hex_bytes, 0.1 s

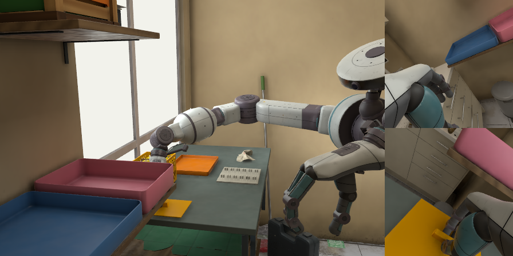R -138 540 1299, 1 100 0, -27 0 -96, 9, tips 22 42 153, 30 71 155, 6 71 155. L 221 303 613, -20 98 -4, 96 21 18, 59, tips 21 -18 154, 34 -97 155, 9 -98 155. Base. Camera 574, 0 19 98, 100 2 0

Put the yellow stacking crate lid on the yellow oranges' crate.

7F87FC6DC800800800FFF8008008008008008008008008008008008008008008007F5800800800800800800800800800800800800
